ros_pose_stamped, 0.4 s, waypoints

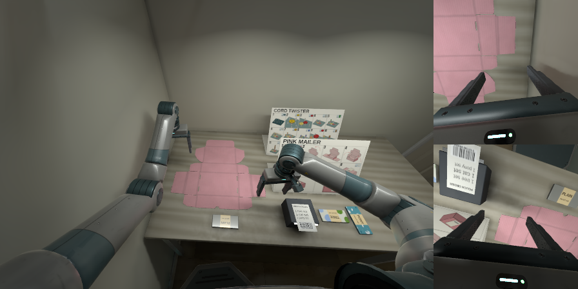R 443 -286 128, 0 0 -100, 1 100 0, 110. L 700 144 161, 0 0 -100, 1 100 0, 110. Base. Camera 135 -9 806, 68 -6 -73, -9 -100 0
right_pose: {position: {x: 0.4428, y: -0.2859, z: 0.1283}, orientation: {x: -0.004, y: -1.000, z: -0.002, w: 0.001}}
right_gripper: {position: 0.1100}
left_pose: {position: {x: 0.7005, y: 0.1444, z: 0.1612}, orientation: {x: -0.004, y: -1.000, z: -0.001, w: 0.001}}
left_gripper: {position: 0.1100}
base: {forward: 0.0000, left: 0.0000, turn_left: 0.000}

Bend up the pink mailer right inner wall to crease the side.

right_pose: {position: {x: 0.5329, y: -0.2614, z: 0.0654}, orientation: {x: -0.060, y: -0.998, z: -0.016, w: -0.001}}
left_pose: {position: {x: 0.6176, y: 0.0750, z: 0.1041}, orientation: {x: -0.049, y: -0.999, z: 0.000, w: 0.003}}
